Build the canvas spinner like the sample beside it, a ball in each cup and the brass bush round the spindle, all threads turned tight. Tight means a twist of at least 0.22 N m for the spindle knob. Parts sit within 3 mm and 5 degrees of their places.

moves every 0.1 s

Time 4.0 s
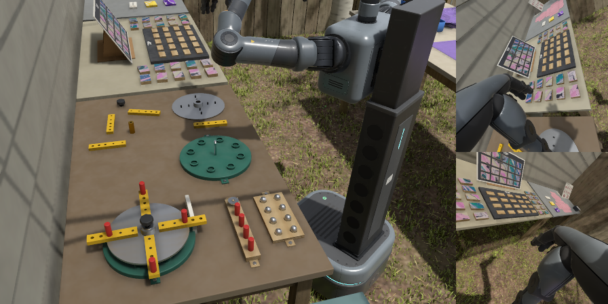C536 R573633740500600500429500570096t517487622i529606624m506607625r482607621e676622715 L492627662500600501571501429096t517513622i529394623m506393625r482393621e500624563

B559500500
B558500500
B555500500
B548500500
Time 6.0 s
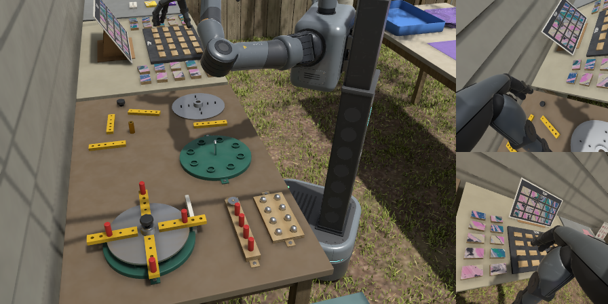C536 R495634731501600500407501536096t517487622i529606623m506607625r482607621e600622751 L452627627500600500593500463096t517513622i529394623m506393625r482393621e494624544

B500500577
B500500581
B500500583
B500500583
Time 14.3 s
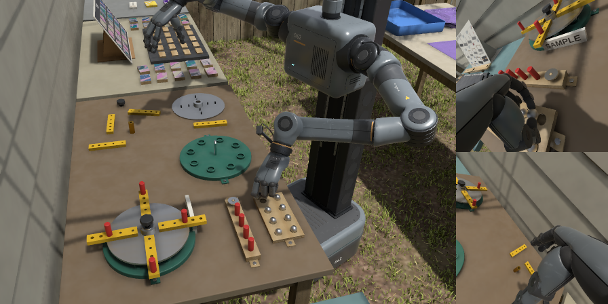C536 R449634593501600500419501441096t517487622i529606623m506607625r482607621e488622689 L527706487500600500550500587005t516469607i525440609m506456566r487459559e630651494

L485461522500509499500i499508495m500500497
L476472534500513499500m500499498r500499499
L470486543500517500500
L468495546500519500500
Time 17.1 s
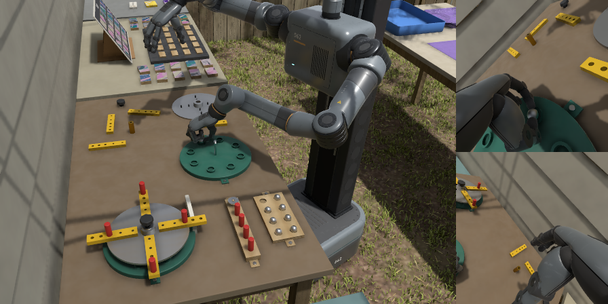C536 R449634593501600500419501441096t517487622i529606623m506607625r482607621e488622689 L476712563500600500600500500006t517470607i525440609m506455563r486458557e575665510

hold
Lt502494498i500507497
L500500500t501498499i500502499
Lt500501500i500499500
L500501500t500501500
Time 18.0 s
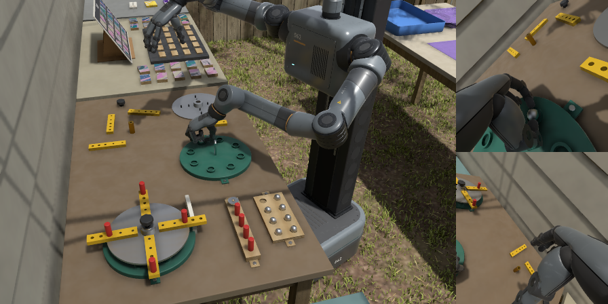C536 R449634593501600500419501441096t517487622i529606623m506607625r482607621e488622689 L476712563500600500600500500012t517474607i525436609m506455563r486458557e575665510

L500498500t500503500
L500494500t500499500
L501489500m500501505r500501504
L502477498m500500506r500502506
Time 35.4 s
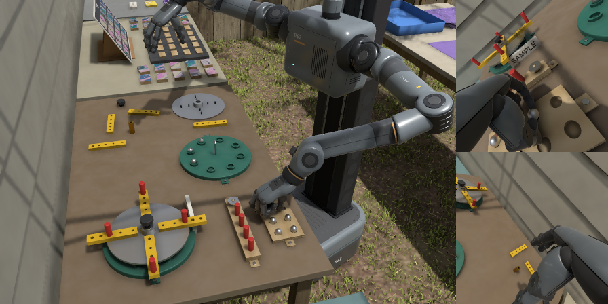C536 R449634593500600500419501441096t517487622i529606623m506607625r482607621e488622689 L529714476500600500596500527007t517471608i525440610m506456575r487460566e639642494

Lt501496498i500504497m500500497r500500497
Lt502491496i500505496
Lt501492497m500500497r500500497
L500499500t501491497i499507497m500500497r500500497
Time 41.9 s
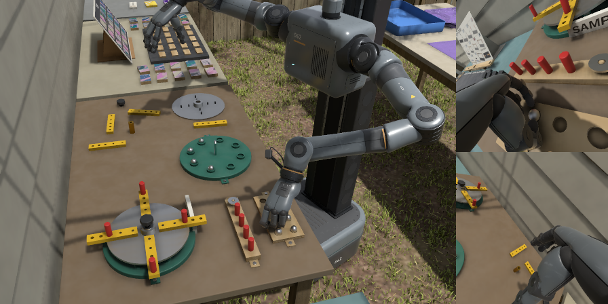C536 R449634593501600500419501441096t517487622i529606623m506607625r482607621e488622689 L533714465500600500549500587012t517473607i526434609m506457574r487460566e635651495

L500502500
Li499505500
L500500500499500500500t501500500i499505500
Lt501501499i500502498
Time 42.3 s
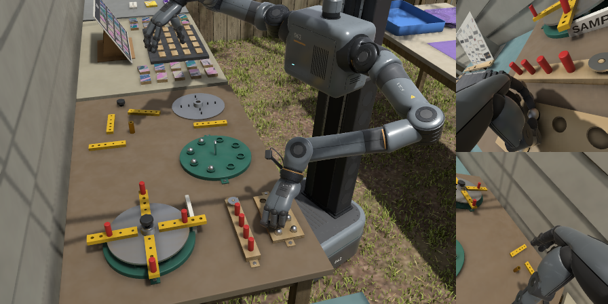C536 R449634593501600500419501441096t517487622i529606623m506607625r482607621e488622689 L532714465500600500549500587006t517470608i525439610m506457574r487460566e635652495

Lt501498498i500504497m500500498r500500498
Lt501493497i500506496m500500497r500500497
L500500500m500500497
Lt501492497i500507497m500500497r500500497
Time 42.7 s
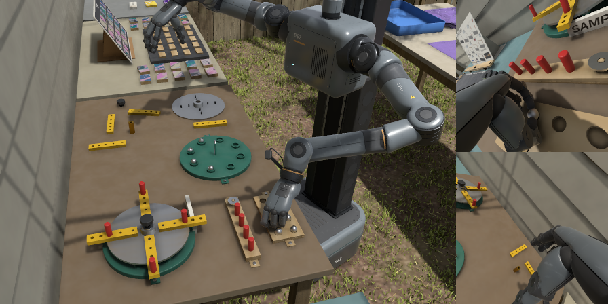C536 R449634593501600500419501441096t517487622i529606623m506607625r482607621e488622689 L532714465500600499549500587005t517470607i525440608m506457571r487460563e635652495

L500499500m500500497r500500497
L500495500i499508497m500500497
L499489502m500500497r500500497
L497484507500502500500m500500497
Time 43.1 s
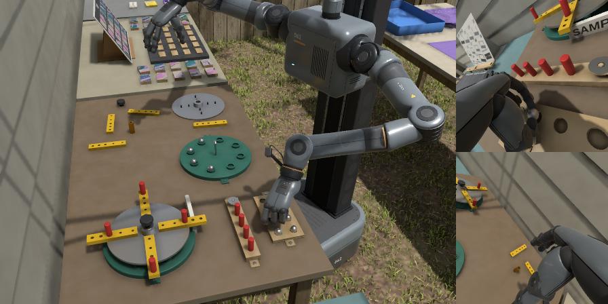C536 R449634593501600500419501441096t517487622i529606623m506607625r482607621e488622689 L532711465500600499550500587005t517470607i525440609m506456567r487460560e635651495

L493482515500506500500
L487485525500511500500m500500497r500499498
L483491533501514500500
L482496535501516500500
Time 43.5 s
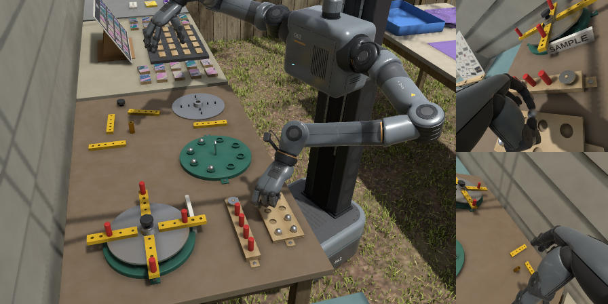C536 R449634593501600500419501441096t517487622i529606623m506607625r482607621e488622689 L526706477500600500564500577005t517470607i525440609m506456564r487459558e634650494

L483498533500517500500t502492497m500499499r500499499e493500498
L485499530500517500500
L486499528500517500500
L487500527501517500500
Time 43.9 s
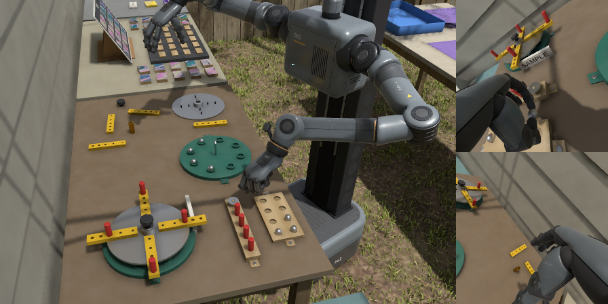C536 R449634593500600500419501442096t517487622i529606623m506607625r482607621e488622689 L520705491500600499582500558005t517470607i525440609m506455564r487458557e631651494

L487500527501517500500
L486500527500517500500
L486500527500517500500
L486500528501516500500
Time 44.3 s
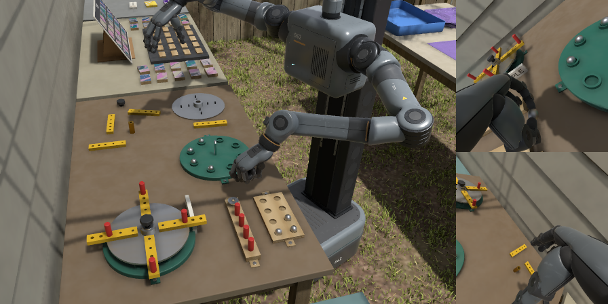C536 R449634593500600500419501441096t517487622i529606623m506607625r482607621e488622689 L514706503500600499594500535005t517470607i525440609m506455564r487458557e627652493

L486500529501516500500
L484501531500517500500
L483502534500517500500
L481504537501515500500e477508501
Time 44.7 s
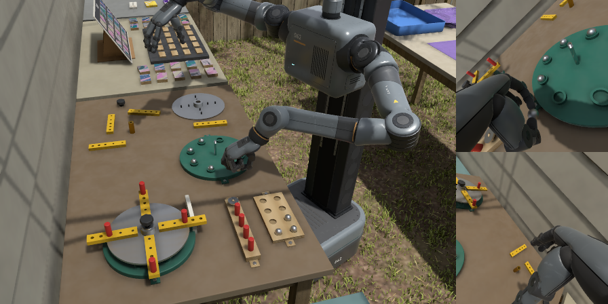C536 R449634593500600500419501441096t517487622i529606623m506607625r482607621e488622689 L507706517501600499600499510005t517470607i525440609m506455564r487458557e620656493

L481507537501512500500e475511503
L487512527500507500500e482512504
L494514514
L498509505
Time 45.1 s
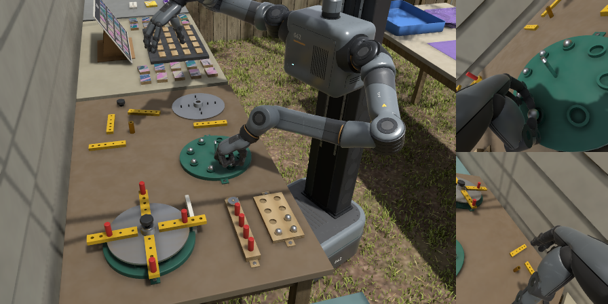C536 R449634594501600500419501442096t517487622i529606623m506607625r482607621e488622689 L502711527501600499600499501005t517470607i525440609m506455564r487458557e611660495

hold
L500500500500500501500
hold
hold
Lt501494498i499506497
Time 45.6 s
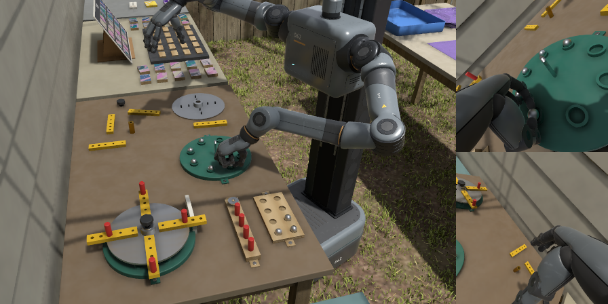C536 R449634593501600500419501441096t517487622i529606623m506607625r482607621e488622689 L502712527500600499600500501005t517470607i525440609m506455564r487458557e611661495

L501501500t501498499i500502499
Lt500501500i500499500
L500500500t500502500
Lt500502500i500498500
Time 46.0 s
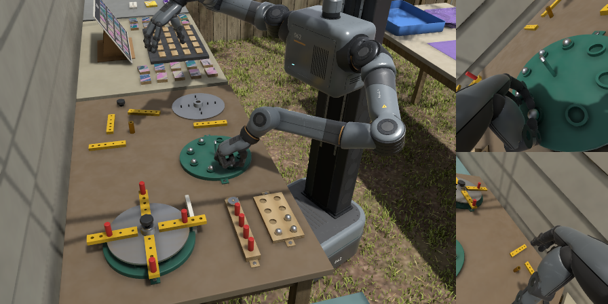C536 R449634593501600500419501441096t517487622i529606623m506607625r482607621e488622689 L502712527500600500600500501007t516471607i525439609m506455564r487458557e612661495

Lt500503500i500497500
Lt500504500i500495500
L500499500t500502500
L500495500i500498500
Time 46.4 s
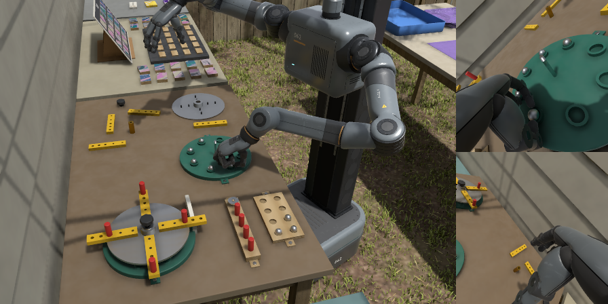C536 R449634593501600500419501441096t517487622i529606623m506607625r482607621e488622689 L502712527500600500600500501013t516475607i526435609m506455564r487458557e612661495

L501490499i500499500m500501505r500501504
L506482491t501499500m500500506r500501505
L513478481m500500506r500501505
L521484471m500500506r500501505
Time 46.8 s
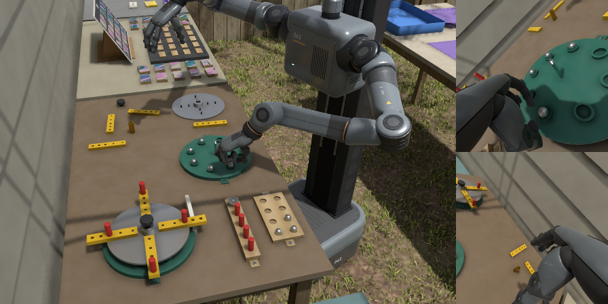C536 R449634594501600500419501441096t517487622i529606623m506607625r482607621e488622689 L505705523500600499600500501013t517474607i526434609m506456569r487459562e615656493

L527494462m500500505r500501505
L530499457
L530500457m500500502
L529500457e529470502
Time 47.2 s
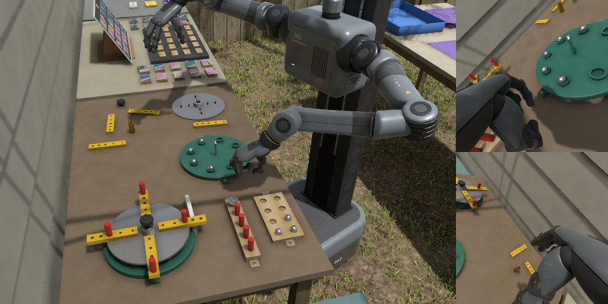C536 R449634593501600500419501441096t517487622i529606623m506607625r482607621e488622689 L517703505500600500600500501012t517474607i526434609m506456574r487460566e631645493

L529499457
L530499457
L530500458
L529500457
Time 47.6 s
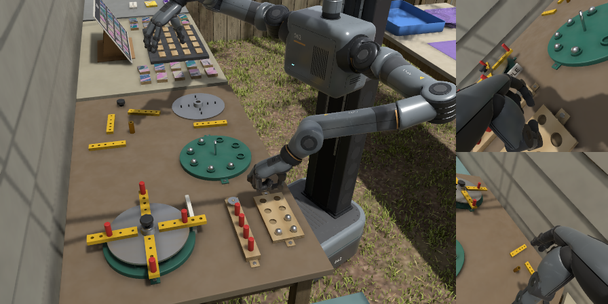C536 R449634593501600500419501441096t517487622i529606623m506607625r482607621e488622689 L530703486500600499600500501012t517474607i526434609m506456575r487460566e641633495

L529501458
L526510462
L522519468
L513523481
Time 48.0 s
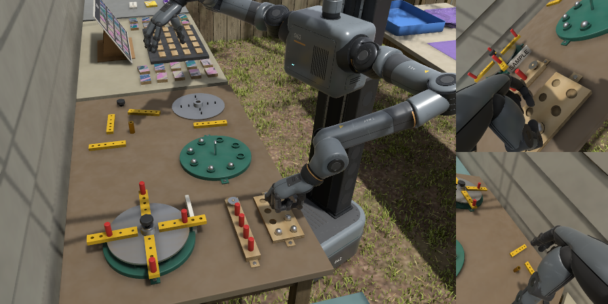C536 R449634593501600500419501441096t517487622i529606623m506607625r482607621e488622689 L541708469500600500600500501012t517474607i526434609m506456575r487460566e645629496

L505522494
L501513500
L500504500500500500500
hold
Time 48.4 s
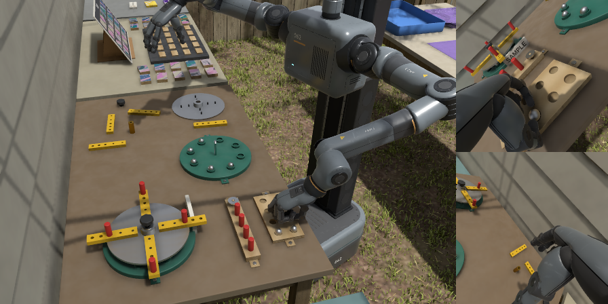C536 R449634593501600500419501441096t517487622i529606623m506607625r482607621e488622689 L542714467500600500600500501012t517474607i526434609m506456575r487460566e644632496

hold
hold
hold
L500501501t500495501i500505500
L500503501
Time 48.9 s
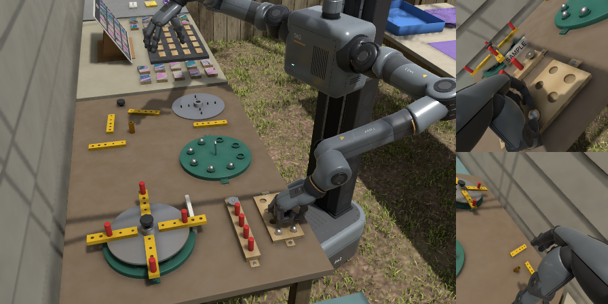C536 R449634593501600500419501441096t517487622i529606623m506607625r482607621e488622689 L542714467500600500600500501009t517471608i525436609m506456575r487460566e644633496

Lt500496500i500505500
Lt500502500i500505500
Lt500500499i500502499
Lt501496498i500505497m500500497r500500497
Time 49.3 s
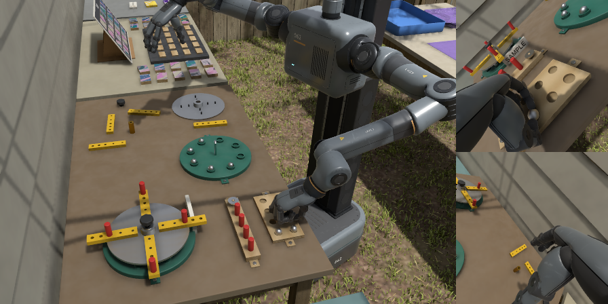C536 R449634593501600500419501441096t517487622i529606623m506607625r482607621e488622689 L542714467500600500600500501007t517471608i525440609m506456575r487460566e644633496

Lt501492496i499506496
Lt501493497m500500497r500500497
Lt501492497i499507497m500500497r500500497
L500499500m500500497r500500497
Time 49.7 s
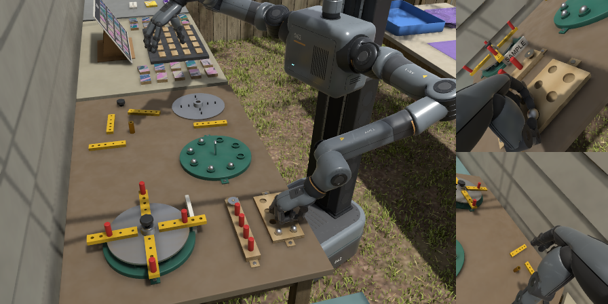C536 R449634593501600500419501441096t517487622i529606623m506607625r482607621e488622689 L542714467500600500600500501005t517470607i525440608m506456571r487460563e644633496

L500495500m500500497r500500497
L499490501i499508496m500500497r500500497
L497484506500501500500
L494481514500502500500m500500497r500499498
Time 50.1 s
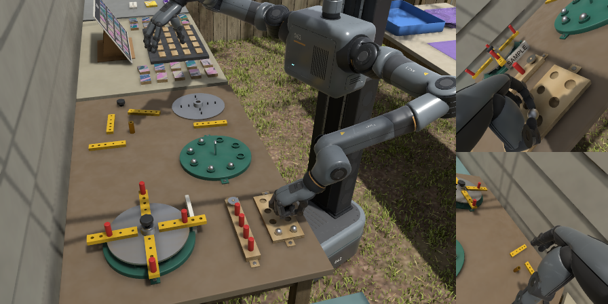C536 R449634593501600500419501441096t517487622i529606623m506607625r482607621e488622689 L541709469500600500600500500005t516470607i525440609m506456567r487460559e644631496

L488484528500504499500
L482491539500507499500
L480496544501509500500t502492497m500499498r500499499
L480498546501510500500e492507496
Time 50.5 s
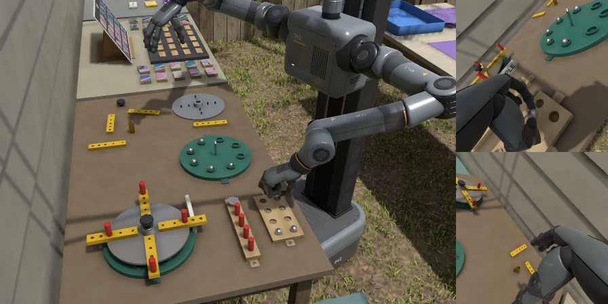C536 R449634593501600500419501442096t517487622i529606623m506607625r482607621e488622689 L534706486501600500599499489005t516470607i525440609m506455564r487458557e643631496

L480499545500511500500
L480500545500512500500
L480500545501512501500
L481500545501511501500
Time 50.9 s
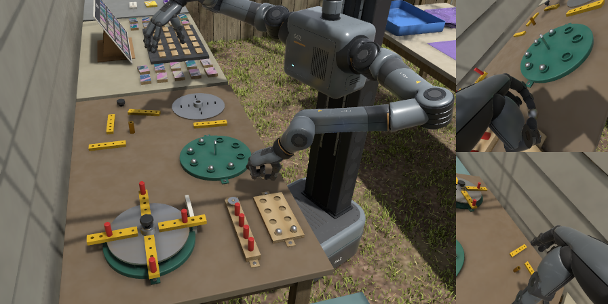C536 R449634593500600500419501441096t517487622i529606623m506607625r482607621e488623689 L525706507500600500596500471006t516470607i525440609m506455564r487458557e637637493

L481500545500511500500
L480500545500511500500
L480501546500510500500
L480502545500509500500
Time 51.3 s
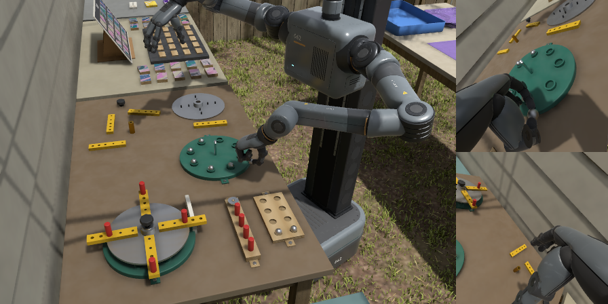C536 R449634593500600500419501441096t517487622i529606623m506607625r482607621e488623689 L517706527500600500590500457006t516470607i525440609m506455564r487458557e626647492

L481504543500507500500
L482507540501505501500
L488512528501503501500
L495514514500501500500e490509504
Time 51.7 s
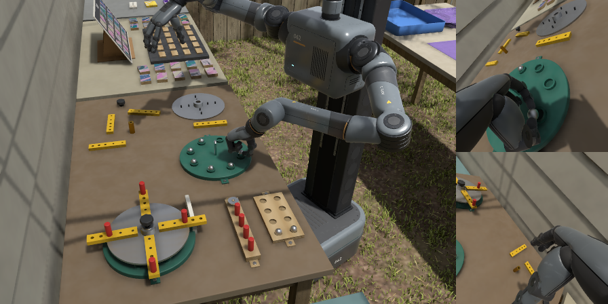C536 R449634594501600500419501442096t517487622i529606623m506607625r482607621e488623689 L511710542500600500587500451006t516470607i525440609m506455564r487458557e614656493

L498509505
L500503501
hold
hold
L500500500t502494498i499506497r500499499
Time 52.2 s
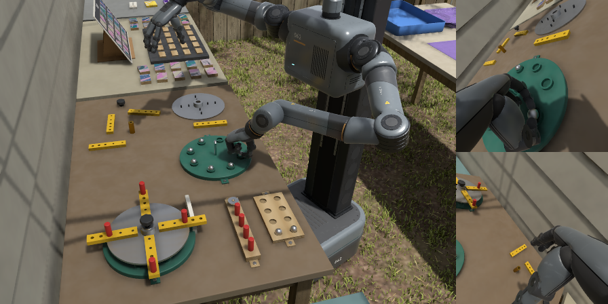C536 R449634593501600500419501441096t517487622i529606623m506607625r482607621e488622689 L510712542500600500587500451006t516470607i525440609m506455564r487458557e613657494

L500501500t501498499i500502499r500499500
Lt500501500i500499500r500501500
Lt500502500r500501501
Lt500502500i500498500
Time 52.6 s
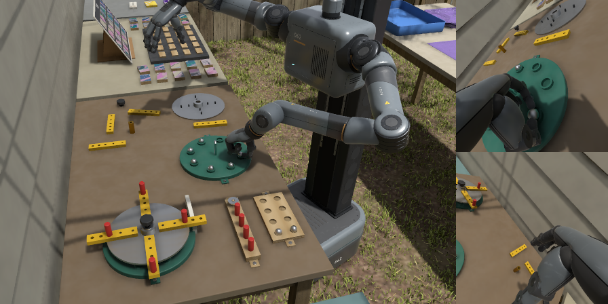C536 R449634593501600500419501441096t517487622i529606623m506607625r482607621e488622689 L510712542500600500587500451007t516471607i525439609m506455564r487458557e613657494

Lt500503500i500498500
Lt500503500i500496500
L500498500t500502500i500496500m500501504r500501503
L500495500m500501507r500501505
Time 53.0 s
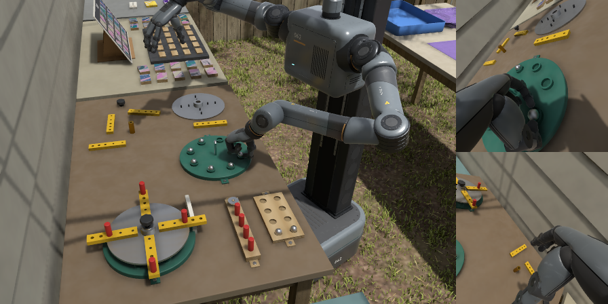C536 R449634593501600500419501441096t517487622i529606623m506607625r482607621e488622689 L510712542500600500587500451012t516474607i526435609m506455565r487459558e613657494

L501490498t501500500m500501507r500501506
L504483490m500500506r500500506
L508478480m500500504r500500504
L514485468m500500503
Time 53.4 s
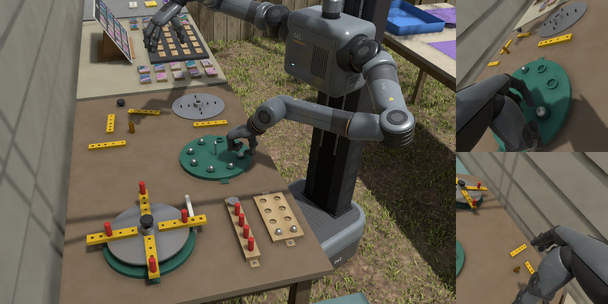C536 R449634593501600500419501441096t517487622i529606623m506607625r482607621e488622689 L512705538500600500587500451013t517474607i526434609m506456573r487459566e616652492

L518494458
L519499453r500500501
L519500453
L519499454
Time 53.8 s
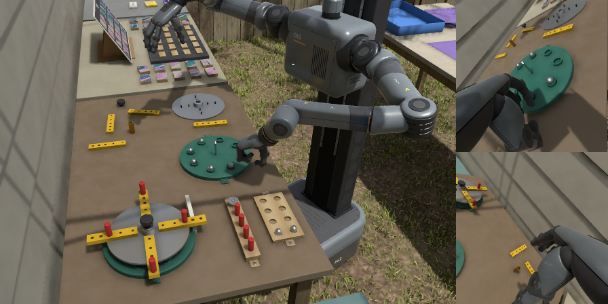C536 R449634593501600500419501441096t517487622i529606623m506607625r482607621e488622689 L520703518500600500587500451013t517474607i526434609m506456574r487460567e628643492

L519499454
L519500453
L520500453
L519500453
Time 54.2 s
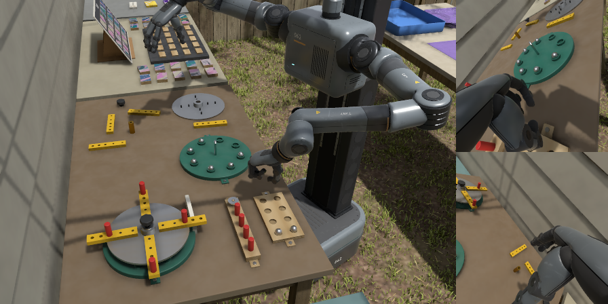C536 R449634593501600500419501441096t517487622i529606623m506607625r482607621e488622689 L527703500500600500587500451013t517474607i526434609m506456574r487459567e635638493

L519500454e505491501
L519500454e504494501
L519499453
L520500454500500500500
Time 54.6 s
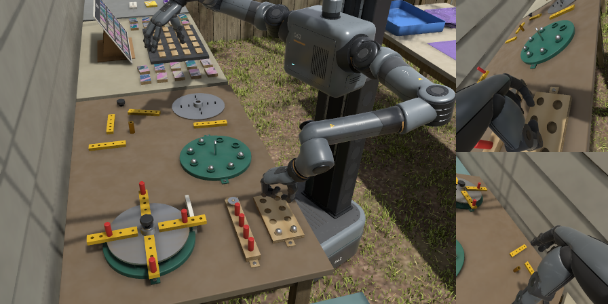C536 R449633593501600500419501441096t517487622i529606623m506607625r482607621e488622689 L535703479500600500587500451013t517474607i526434609m506456574r487459567e637636493

L519502455
L516511459
L513520467
L508523481
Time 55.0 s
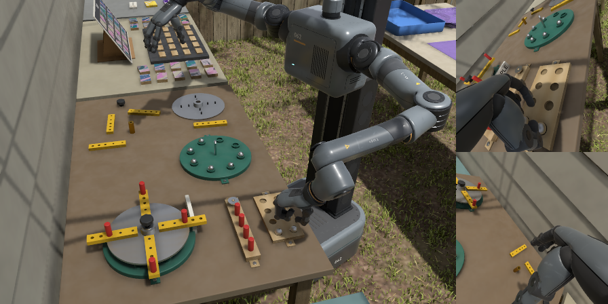C536 R449634593500600500419501441096t517487622i529606623m506607625r482607621e488622689 L544708459500600500587500451013t517474607i526434609m506456574r487459567e634640493

L503521493
L501513499
hold
hold
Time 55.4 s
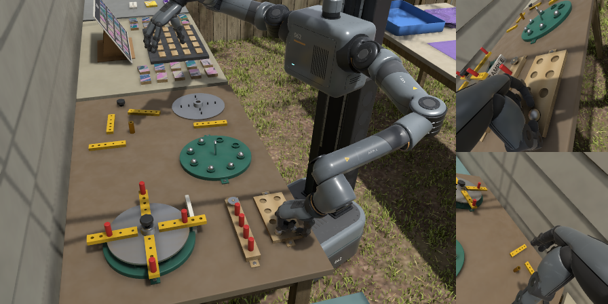C536 R449634593501600500419501442096t517487622i529606623m506607625r482607621e488622689 L544714457500600500587500451013t517474607i526434609m506456574r487459567e632644493

hold
L500502500t500498501i500503500
L500503500t500496501i499505500
Lt500496500
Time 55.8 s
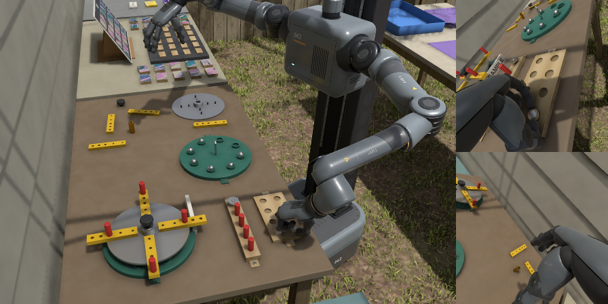C536 R449634593501600500419501441096t517487622i529606623m506607625r482607621e488622689 L544715457500600500587500451010t517473608i525437609m506456574r487459567e632644493

Lt500496500i499505500
Li500503500
Lt501500499i500502499r500500499
Lt501497498i500505497m500500497r500500497
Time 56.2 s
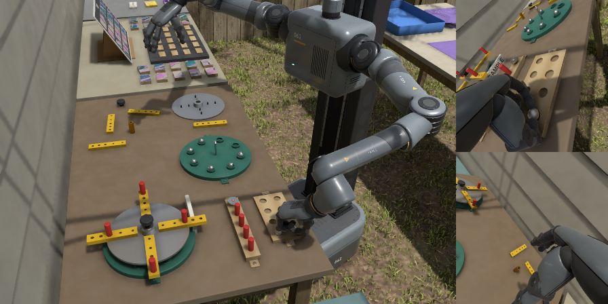C536 R449634593501600500419501441096t517487622i529606623m506607625r482607621e488622689 L544714457500600500587500451006t517471608i525439609m506456574r487459567e632644493

Lt501493497i499507496
Lt501493497m500500497r500500497
L500499500t501492497i499508497m500500497r500500497
L500495500m500500497r500500497
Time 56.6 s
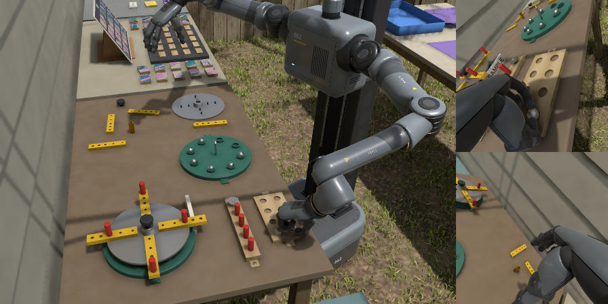C536 R449634593501600500419501441096t517487622i529606623m506607625r482607621e488622689 L544715457500600500587500451005t517470607i525440609m506456571r487459563e632644493

L500489501m500500497r500500497
L498480504t502492497m500500497r500500497e503487499
L496473511
L490476527m500500497r500499497
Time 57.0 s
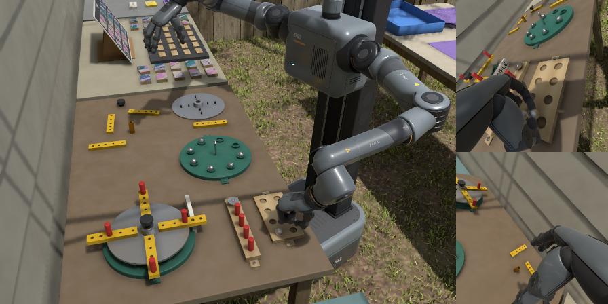C536 R449634593501600500419501441096t517487622i529606623m506607625r482607621e488622689 L544707459500600500587500451005t516470607i525441609m506456567r487459559e634639493

L484484542
L481491548
L480495549i499508495m500499498r500499499
L481499550
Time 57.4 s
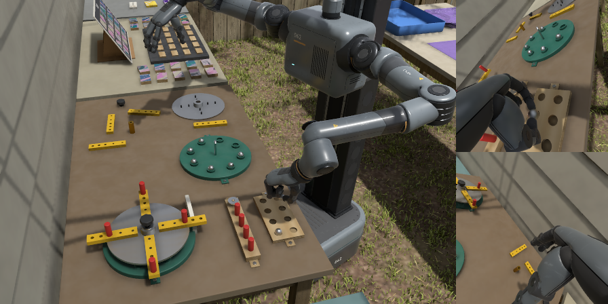C536 R449634593501600500419501441096t517487622i529606623m506607625r482607621e488622689 L536702479500600500587500451005t516470607i525441609m506456564r487458557e637635494

L481500550e497499499
L481500550e493502498
L480500550e489505497
L480500550
